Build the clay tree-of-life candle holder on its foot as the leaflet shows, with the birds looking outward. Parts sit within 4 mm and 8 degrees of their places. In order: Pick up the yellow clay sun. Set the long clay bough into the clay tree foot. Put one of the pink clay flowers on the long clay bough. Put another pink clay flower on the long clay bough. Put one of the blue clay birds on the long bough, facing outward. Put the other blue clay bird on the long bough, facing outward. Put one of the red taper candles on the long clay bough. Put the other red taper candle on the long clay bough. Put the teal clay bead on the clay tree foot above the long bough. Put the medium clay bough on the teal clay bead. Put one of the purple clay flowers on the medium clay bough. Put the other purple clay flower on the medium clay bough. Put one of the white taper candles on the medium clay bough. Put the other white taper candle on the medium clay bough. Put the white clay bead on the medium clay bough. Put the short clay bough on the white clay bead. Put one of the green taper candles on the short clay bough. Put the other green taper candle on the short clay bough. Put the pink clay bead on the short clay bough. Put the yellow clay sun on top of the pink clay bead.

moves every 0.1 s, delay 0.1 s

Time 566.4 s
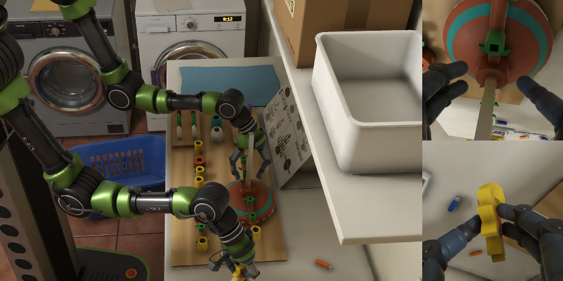C541 R519769429512599511429500571011t500485645i512512646m488515646e419730461 L529779530495594466600507506051t500535645i512466646m488466647e430733573

L492489565518494500500
L493493566518494500500
L494497567518494500500
Rt500520492 L495500567518494501500
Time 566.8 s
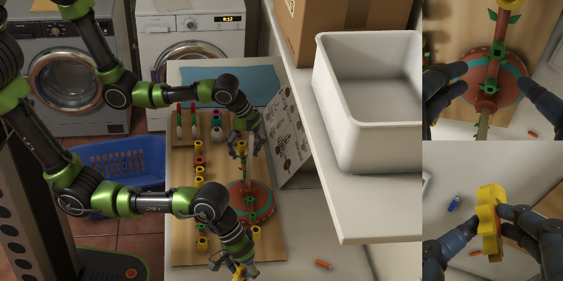C541 R519768429512599511429500571011t500484646i512511646m488514645e419730461 L527776551497599484599505514051t500535645i512466646m488466647e427735576

L495505567518494502500
L496508567518494502500
L498511566518495502500
L499513566518495502500
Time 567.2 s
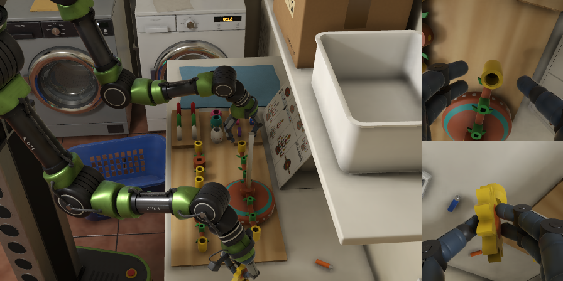C541 R519768429512599511429500571011t500484646i512511646m488514645e419730461 L526778573496600503598503521051t500535645i512466646m488466647e426735579

L500515566518495502500
L500517565518496503500
L501518563517496503500
L501518558516497503500
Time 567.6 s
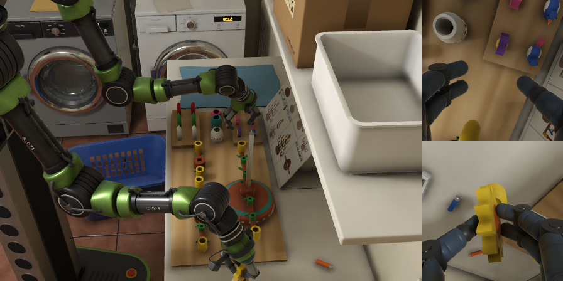C541 R519768429512599511429500571011t500484646i512511646m488514645e419730461 L526783595492597522596502527051t500535645i512466646m488466647e427735581

L501516548514498502500
L500512536511499502500
L500507522
hold
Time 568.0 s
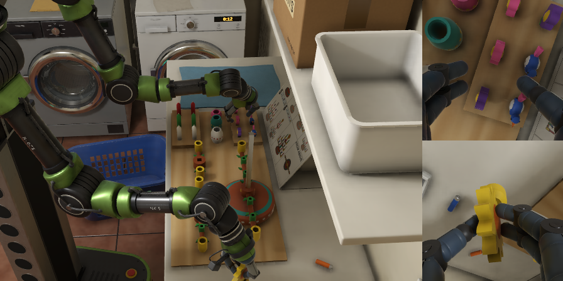C541 R519768429512599511429500571011t500484646i512511646m488514645e419730461 L526788610489593536596500529051t500535645i512466646m488466647e429734583

hold
hold
hold
L497507504500499500500t500496500i500504500m500504500
L496515507t500489500i500511500m500511500
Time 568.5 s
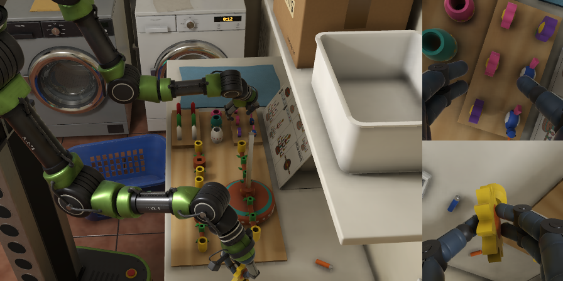C541 R519768429512599511429500571011t500484646i512511646m488514645e419730461 L527788612488592537596500529051t500535645i512466646m488466647e429734583

L495522510t500495499i500504499m500504499
L495524511t500498500i500502500m500502500
Rt500521491i500486494m500481491 L496520509t500498500i500501500m500501500
L497514506500500499500t500491498i500507499m500507499
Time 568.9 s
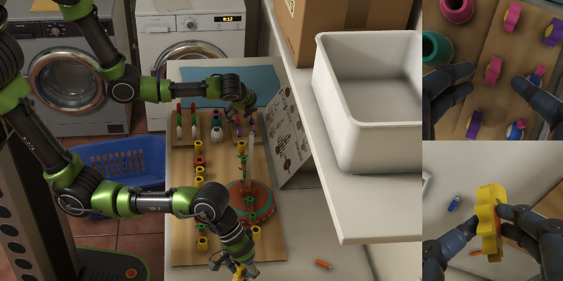C541 R519768429512599511429500571011t500484646i512511646m488514645e419730461 L525795615488592537595500530039t500528645i512472646m488472646e429734584

L498507503t500498500i500502500m500503500
Lt500500501m500501500
Lt500493499i500505499m500506499
Lt500499501i500502501m500502501
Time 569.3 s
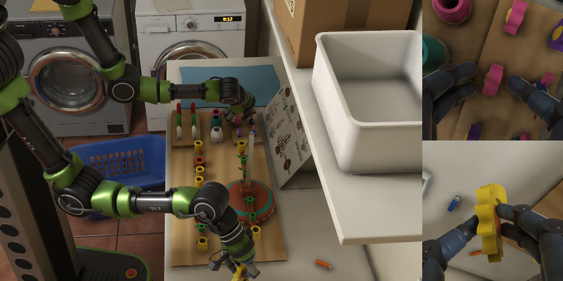C541 R519768429512599511429500571011t500484646i512511646m488514645e419730461 L525798616488592537595500530031t500524645i512475646m488476646e429734584

Lt500495498i500504499m500504499
Lt500503501i500499501m500499501
Lt500497501i500504501m500504501
Li500503501m500503501
Lt500496500i500505500m500505500
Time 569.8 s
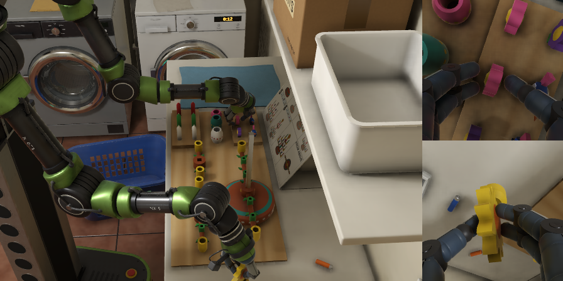C541 R519768429512599511429500571011t500484646i512511646m488514645e419730461 L525798616488592537595500530023t500520645i512479647m488480647e429734584

Lt500495500i500506500m500506500
Lt500495500i500505500m500506500
Lt500495500i500505500m500506500
Lt500501500i500506500m500501500
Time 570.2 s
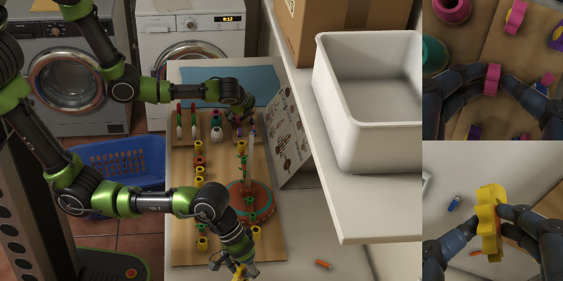C541 R519768429512599511429500571011t500484646i512511646m488514645e419730461 L525798616488592537595500530012t500515646i512485647m488485647e429734584

Lt500501500i500506500
Lt500494498i500502499m500505498
Lt500487495i500504497m500509496
Lt500486494i500505496m500510496
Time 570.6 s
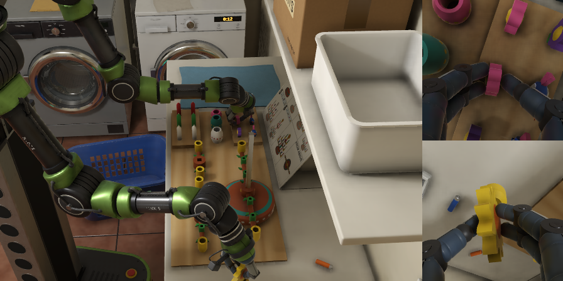C541 R519768429512599511429500571011t500484646i512511646m488514645e419730461 L525798616488592537595500530011t500515646i512488647m488487647e429734584

Lt500488495i500508496
hold
Li500509497m500511496
hold
